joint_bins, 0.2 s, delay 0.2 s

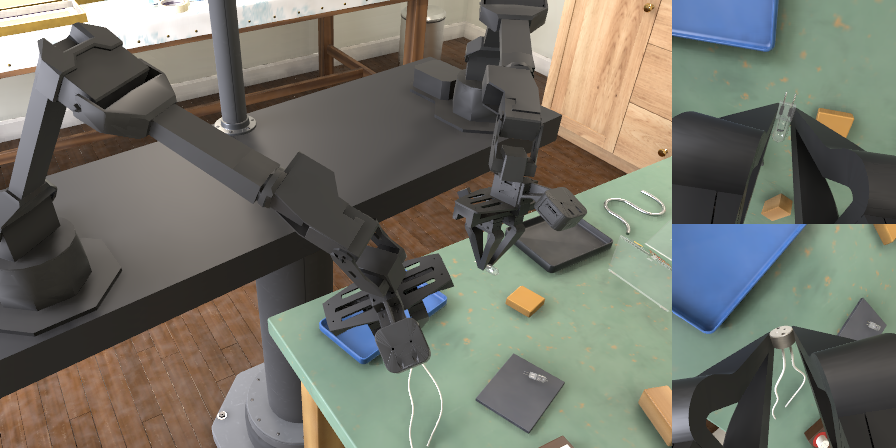R joints 32 32 82 25 54 44, 479 -130 75, 4 41 -91, 41 82 39, 16. L joints 46 42 60 4 66 43, 455 43 85, 10 -19 -98, 4 98 -19, 11. Camera 856 -525 650, -64 48 -60, 60 80 0

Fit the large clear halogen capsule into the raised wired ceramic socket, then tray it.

124 128 126 152 136 131 23 128 111 147 133 105 106 2
